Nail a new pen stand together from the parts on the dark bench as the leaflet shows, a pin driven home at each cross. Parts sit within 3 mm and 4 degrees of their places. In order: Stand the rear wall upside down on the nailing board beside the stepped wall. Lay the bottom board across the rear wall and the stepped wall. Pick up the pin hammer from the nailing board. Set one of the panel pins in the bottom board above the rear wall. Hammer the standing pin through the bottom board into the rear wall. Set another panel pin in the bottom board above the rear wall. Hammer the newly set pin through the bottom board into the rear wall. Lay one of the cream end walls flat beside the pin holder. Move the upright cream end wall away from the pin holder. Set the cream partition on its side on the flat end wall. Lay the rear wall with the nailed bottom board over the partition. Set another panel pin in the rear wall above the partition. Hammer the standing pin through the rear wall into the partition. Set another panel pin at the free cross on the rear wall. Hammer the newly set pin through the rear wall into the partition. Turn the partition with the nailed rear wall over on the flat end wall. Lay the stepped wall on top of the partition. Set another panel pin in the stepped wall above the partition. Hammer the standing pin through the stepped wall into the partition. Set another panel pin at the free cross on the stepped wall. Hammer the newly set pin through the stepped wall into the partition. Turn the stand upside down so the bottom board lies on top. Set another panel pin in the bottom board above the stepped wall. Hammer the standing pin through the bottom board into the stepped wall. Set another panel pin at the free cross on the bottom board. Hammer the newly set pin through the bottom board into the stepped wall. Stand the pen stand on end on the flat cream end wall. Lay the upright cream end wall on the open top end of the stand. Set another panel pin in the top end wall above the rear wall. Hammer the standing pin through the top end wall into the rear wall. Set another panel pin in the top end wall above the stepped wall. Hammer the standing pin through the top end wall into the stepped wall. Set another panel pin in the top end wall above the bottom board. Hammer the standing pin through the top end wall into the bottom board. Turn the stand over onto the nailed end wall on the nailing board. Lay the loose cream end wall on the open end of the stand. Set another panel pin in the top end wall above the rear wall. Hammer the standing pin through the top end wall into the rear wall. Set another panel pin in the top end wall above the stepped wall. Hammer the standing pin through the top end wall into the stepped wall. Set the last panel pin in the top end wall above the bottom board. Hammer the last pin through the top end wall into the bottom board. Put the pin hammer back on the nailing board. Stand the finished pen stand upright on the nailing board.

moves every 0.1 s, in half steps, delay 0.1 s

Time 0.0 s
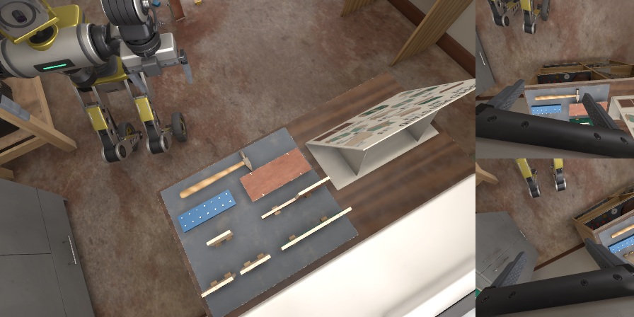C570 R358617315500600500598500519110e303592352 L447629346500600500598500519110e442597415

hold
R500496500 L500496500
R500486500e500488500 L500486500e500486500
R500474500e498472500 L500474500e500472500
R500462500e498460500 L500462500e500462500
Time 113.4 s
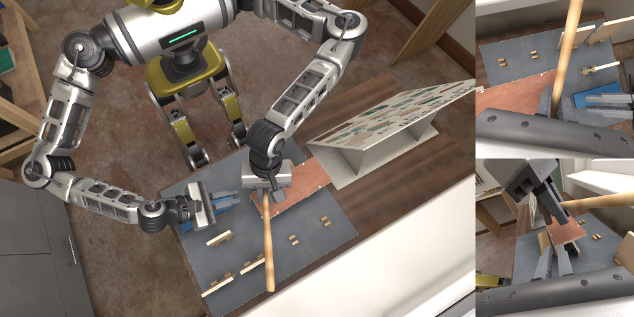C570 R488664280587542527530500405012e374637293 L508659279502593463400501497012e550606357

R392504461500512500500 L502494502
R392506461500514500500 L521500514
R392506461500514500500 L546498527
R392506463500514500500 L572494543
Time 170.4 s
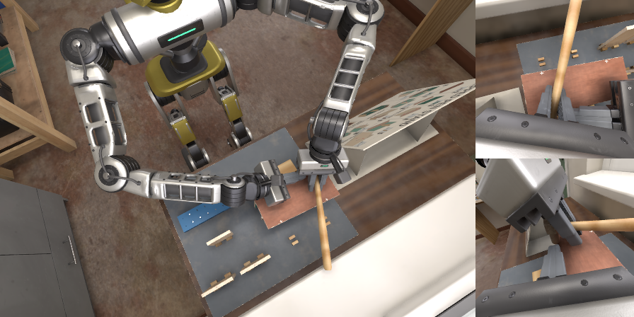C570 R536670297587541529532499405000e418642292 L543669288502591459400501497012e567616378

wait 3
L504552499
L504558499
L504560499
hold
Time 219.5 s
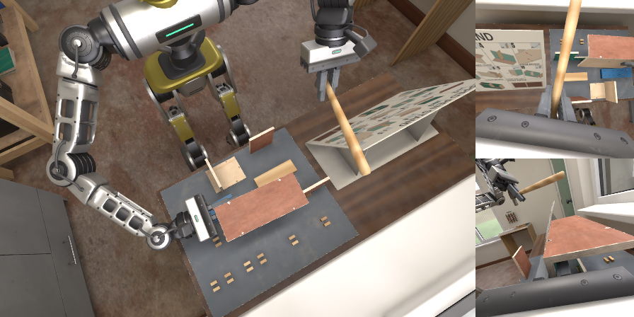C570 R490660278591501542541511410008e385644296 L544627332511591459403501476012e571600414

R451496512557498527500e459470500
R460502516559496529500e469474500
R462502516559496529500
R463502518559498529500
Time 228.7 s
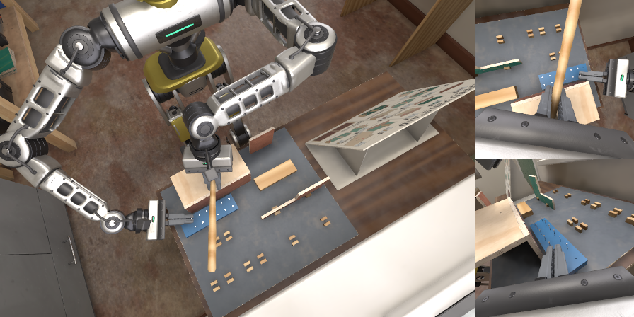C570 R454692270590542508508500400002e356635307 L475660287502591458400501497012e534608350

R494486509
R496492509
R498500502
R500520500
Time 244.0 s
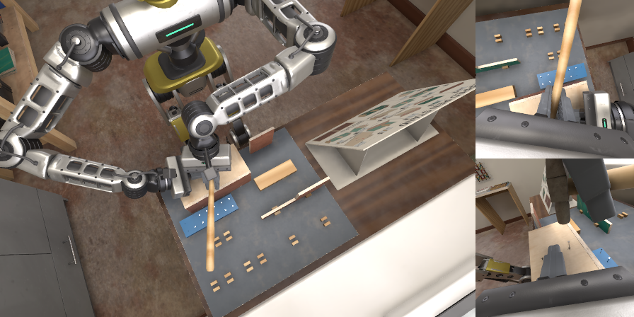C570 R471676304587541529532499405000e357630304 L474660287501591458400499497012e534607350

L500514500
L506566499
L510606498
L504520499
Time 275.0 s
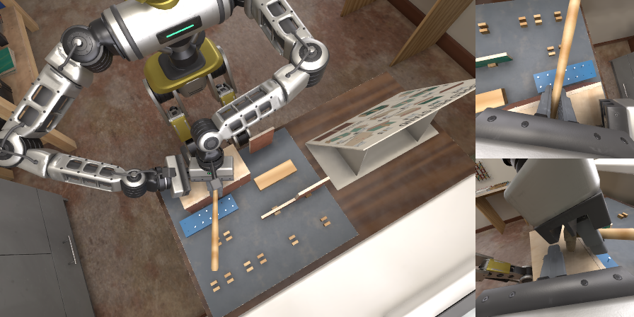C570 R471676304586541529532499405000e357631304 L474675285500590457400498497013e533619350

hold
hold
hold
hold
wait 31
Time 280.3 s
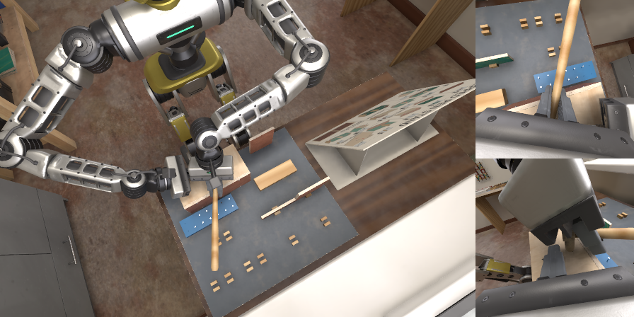C570 R471676304586541529532499405000e357631304 L474675285501589455400499497013e533619350

R466464482 L509432472497494523500
R452466473 L517426454497490537500
R451450469 L522446449498490541500
R465432466501504496529 L518470456497490535500
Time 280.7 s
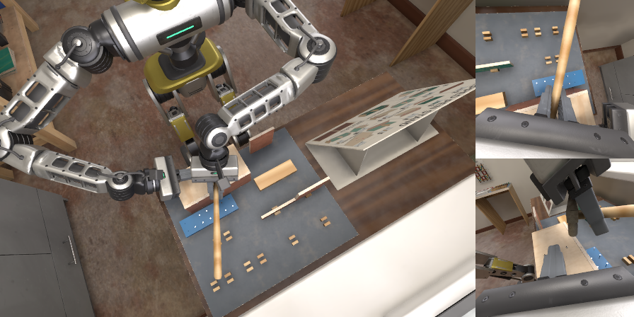C570 R464669300586541529532499405000e351627308 L476663280490588454401485493013e537616352

R501436453502516489500 L511488473496494521500
R534454438505528485500
R541472443505528485500
R530486459502520487500 L500500500
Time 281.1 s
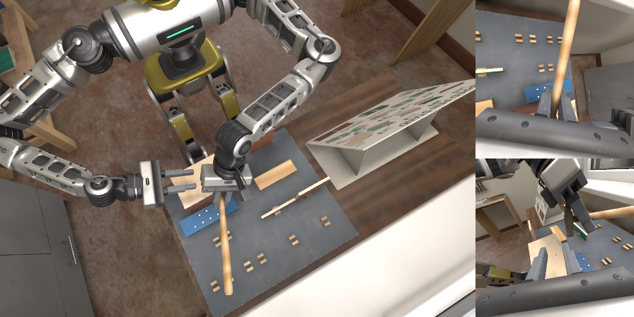C570 R463656290592535519521499402029e349624309 L479660274477585452406468489013e540619354

R516494478501510494500
hold
hold
hold
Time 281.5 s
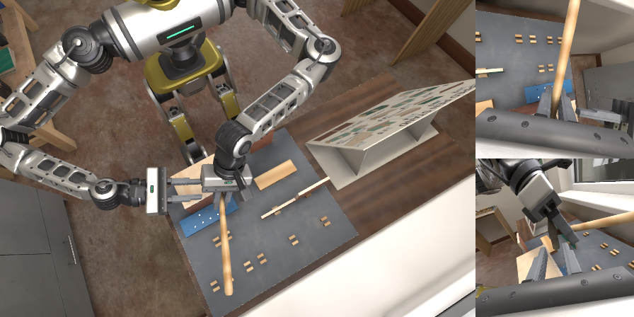C570 R467654284595530511512500401029e351625308 L479660274477585452406468489013e540619354

hold
R515512501502502500500
R529522504
R540526506
R544524505
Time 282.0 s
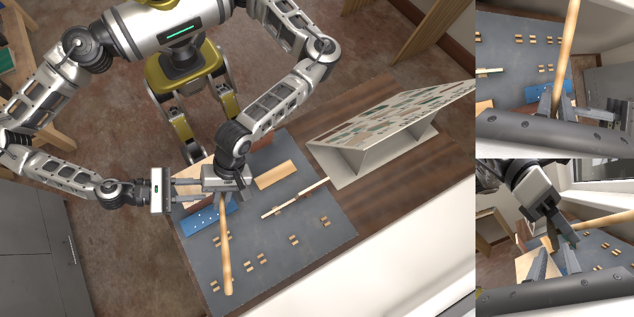C570 R470656285595530511511500401029e353627306 L479660274477585452406468489013e540619354

R540518504
R531512504502502500500
R519506502
R506502501500500500500
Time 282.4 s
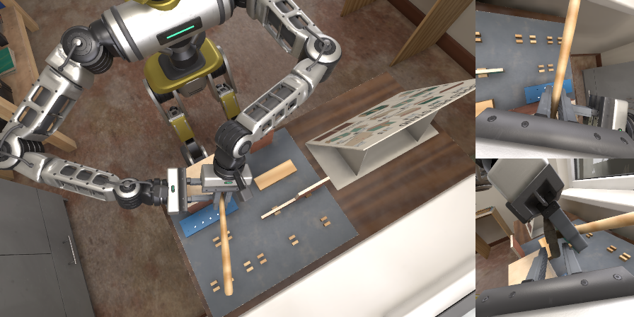C570 R479660286595529511511501401029e359630302 L479660274477585452406468489013e540619354

hold
hold
hold
R500500500500500500471
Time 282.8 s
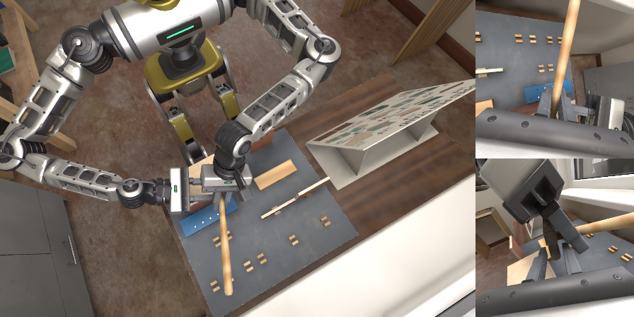C570 R479660286595529511511501401029e360630302 L479660274477585452406468489013e540619354

hold
hold
hold
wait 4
L500500500500500500510
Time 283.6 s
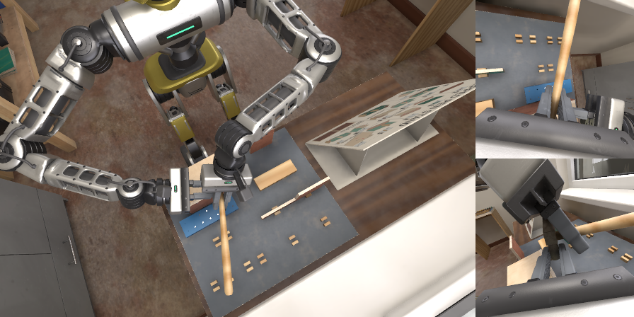C570 R479660286595529511511501401017e360630302 L479660274477585452406468489013e540619354

hold
hold
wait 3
L501494504
L504486509
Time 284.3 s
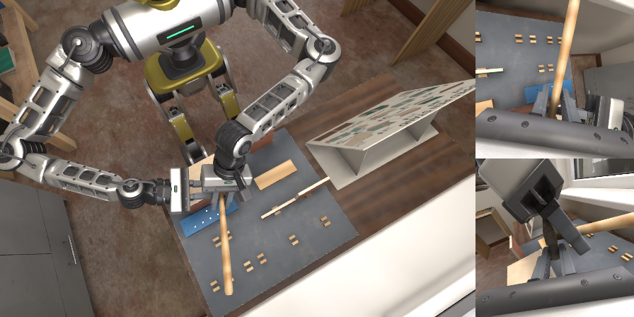C570 R479660286595530511511501401017e360630302 L479660274477585452406468489023e540619354

L506482509
hold
hold
hold
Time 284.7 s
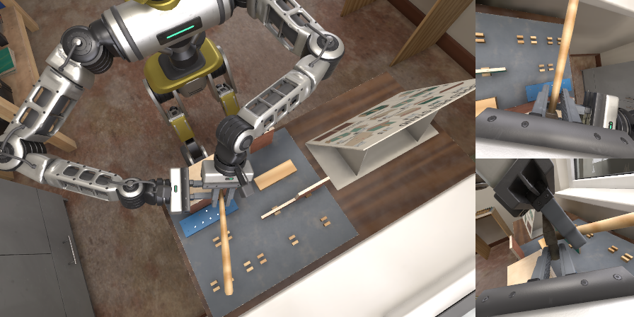C570 R479660286595530511511501401017e360630302 L480657275477585452406468489023e541618355

L497504505510504500500
L496508509520506500500
L495514507520506500500
L495518503516506501500
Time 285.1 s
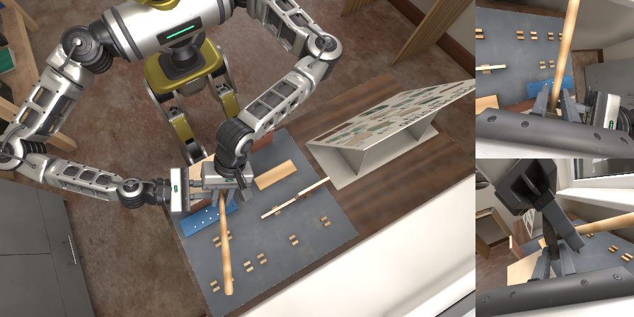C570 R479660286595530511511501401017e360630302 L479658276476588459406469489023e539617353

L496518501510504500500
L495516497
hold
L498504500
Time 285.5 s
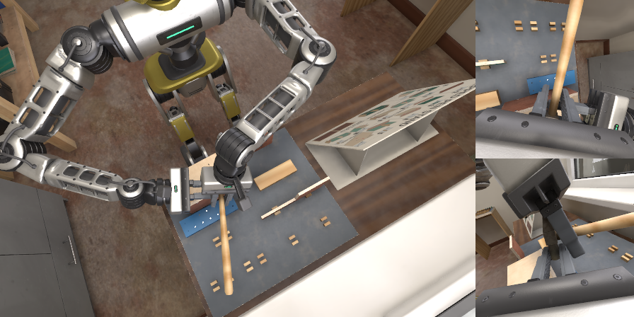C570 R479661286595530511511501401017e360630302 L478661276475591466405470489022e536618351

L498502500500500500477
hold
hold
hold
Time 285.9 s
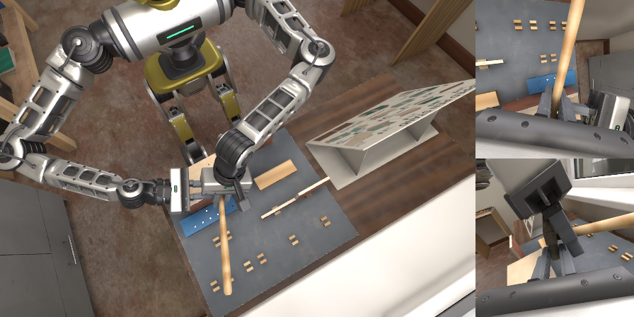C570 R479661286595530511511501401017e360630302 L478661276475591467405470489012e536619351

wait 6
R500496500500500498510
R500496500500500498505e500492498
Re502492498
hold
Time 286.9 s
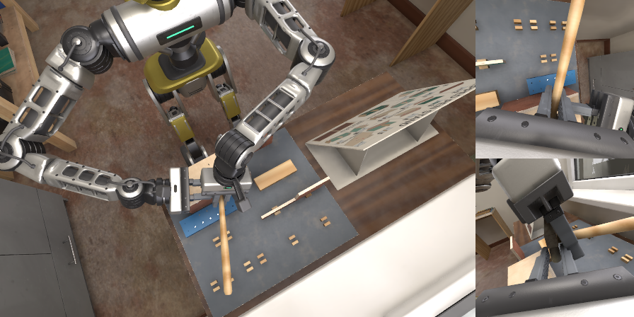C570 R479660286595529511511501401022e360630301 L478662276475591467405470489012e536619351

R500504500
hold
R500502502
hold
R488498500
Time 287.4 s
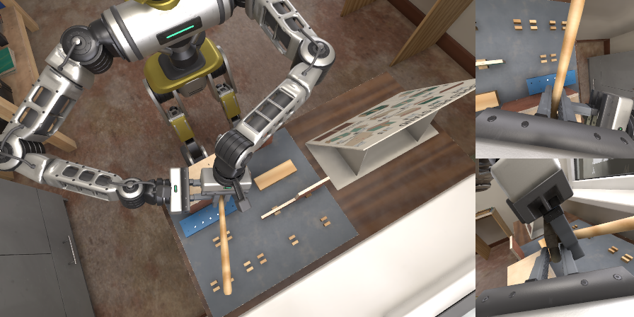C570 R480660286595529511511501401022e360629301 L478662276475591467405470489012e536619351

R469492498
R449490488498500502490 L498498509499500496500
R430494475499500504500 L491498524500502490500
R422508459499502506500 L483498546501504484500
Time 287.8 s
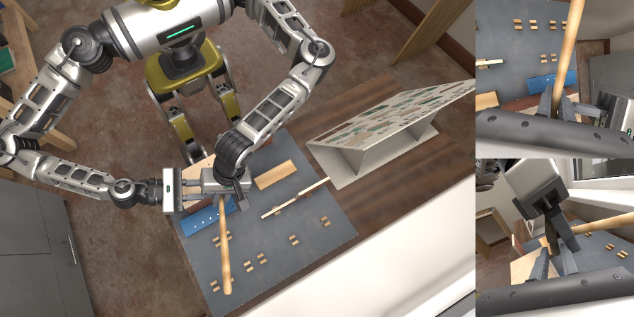C570 R474659285595530511511501401021e355628304 L478662277476591466405470489012e536618351

R426526446500502508500 L474496564502506477500
R430538437498502509500 L470496573503508473500
R431542432498502511500 L468496574502508471500
R436552437498502511500 L474496564501508475500
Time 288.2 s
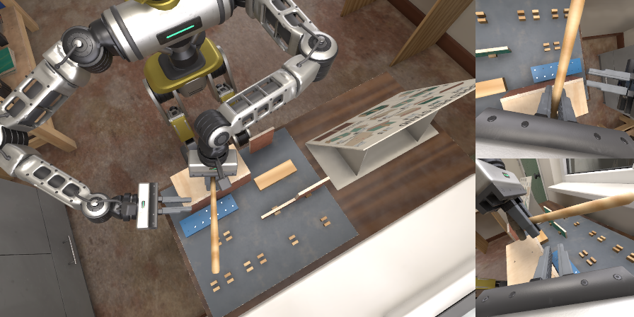C570 R458663274593535509510500400012e349626309 L473662289489594468401486493012e536614351

R450566447498502509500 L481496549502506481500
R472580465499502506500 L489498529502504489500
R495588487 L494498511
R509580502 L498498502
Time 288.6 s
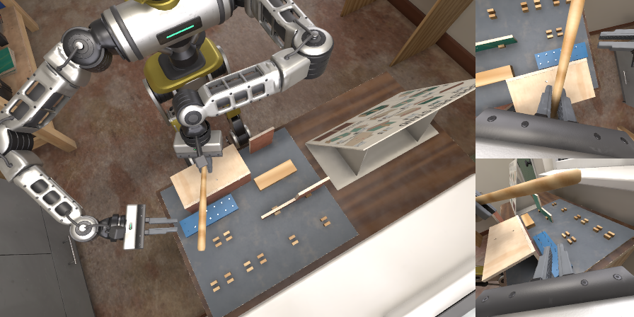C570 R447677263591541507508500400012e351630309 L468661300501595469400500497012e532609349

R511560506
R509536504
hold
hold
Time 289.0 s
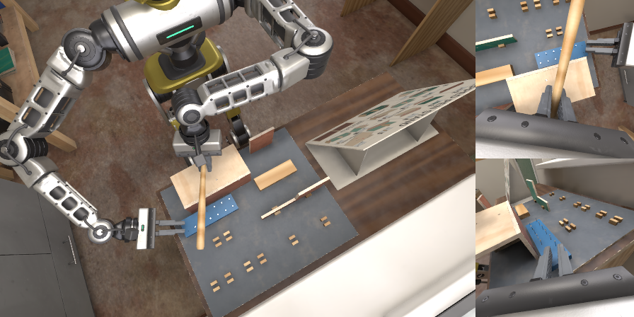C570 R449690263591541507508500400012e355636307 L468661300501595469400500498012e532609349

R500500500
hold
R508502500
R525506501500500502500e516502487
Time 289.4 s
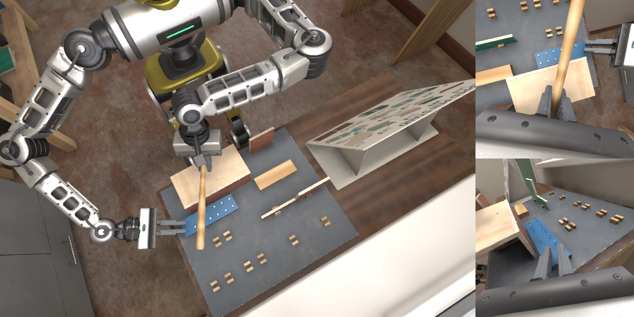C570 R449691263591541507508500400012e355636307 L468661300501595469400500498012e532609349

R535510501e521504483
R537512501
R527510501
R512504500
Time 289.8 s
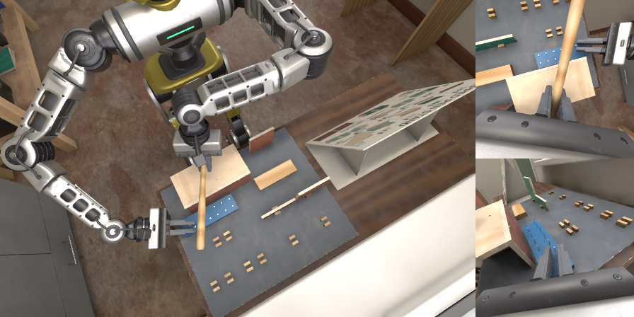C570 R456693264590542507508500400012e359638305 L468661300501595469400500498012e532610349

R502500500
hold
R500500500500500500497
hold
R500500500500500500497
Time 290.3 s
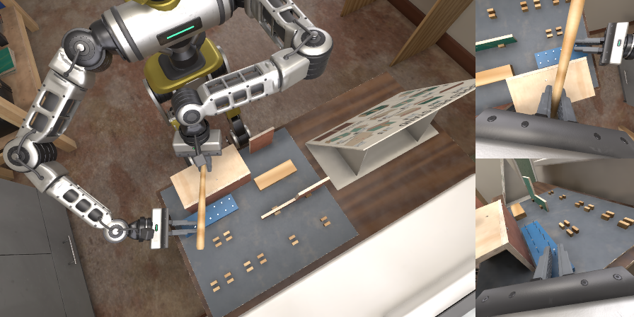C570 R457693264590542507508500400008e360638304 L468661300501595469400500498012e532610349

hold
hold
hold
R500500500500500500497
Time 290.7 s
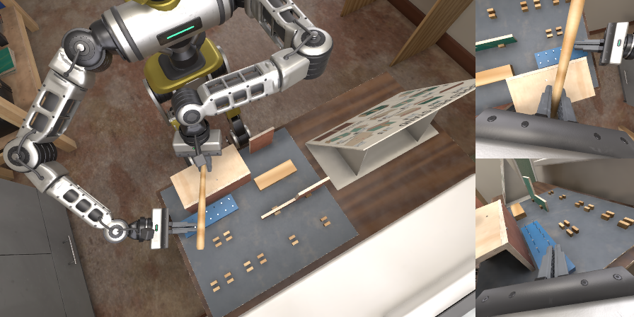C570 R457693264590542507508500400003e360638304 L468661300501595469400500498012e532610349

hold
hold
R500500500500500500506
hold
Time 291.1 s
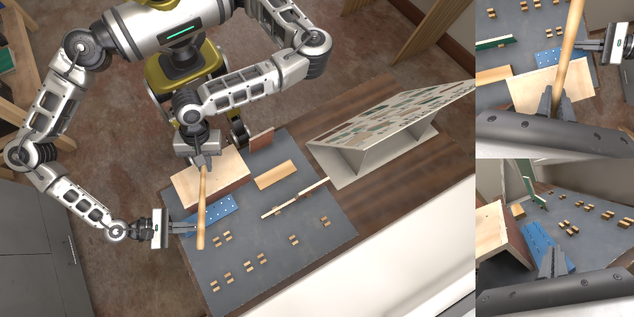C570 R457693264590542507508500400002e360638304 L468661300501595469400500498012e532610349

hold
R498494502500500500506
R496486503
R495482503
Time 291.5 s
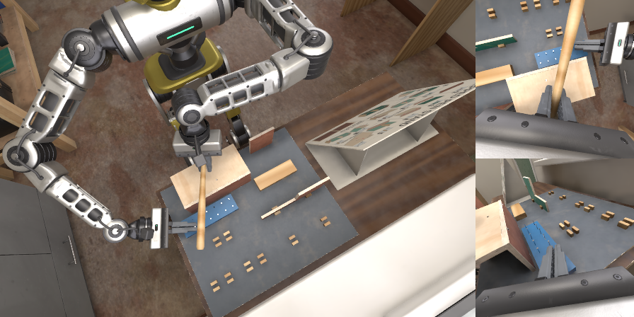C570 R457692264590542507508500400002e360638304 L468661300501595469400500498012e532610349

R493484507
R494488509
hold
R500510502
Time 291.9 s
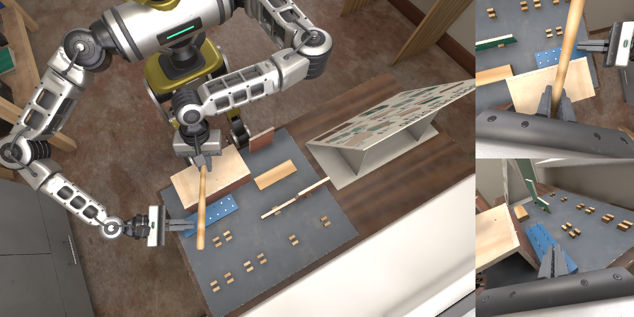C570 R455689265590542507508500400002e357636305 L468661300501595469400500498012e532610349

R500530500
R498534500
R494530501501500504506
hold
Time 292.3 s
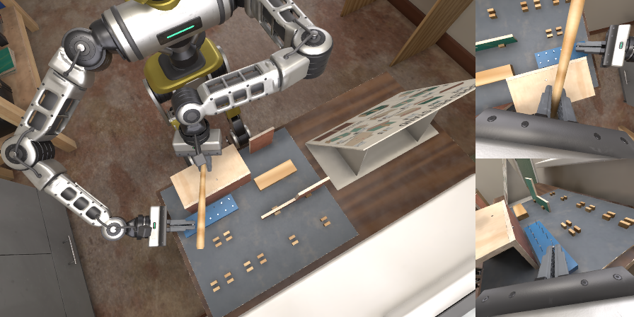C570 R455693265591541507508500400002e358638305 L468661300501595469400500498012e532610349

R500510502500500502506
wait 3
R498510500
hold
hold
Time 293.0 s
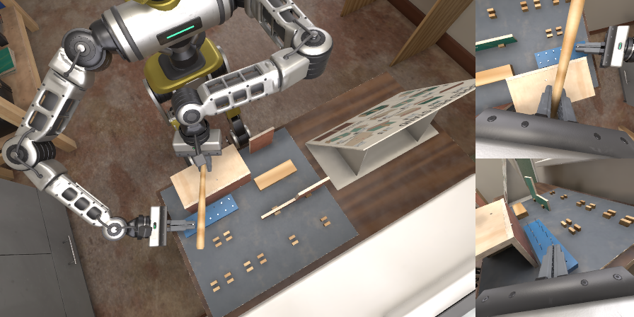C570 R455694265591541507508500400001e359639305 L468661300501595469400500498012e532610349

R500488500500500502490
R500462500
R502434500498498502500e487458498
R499422506498494502500
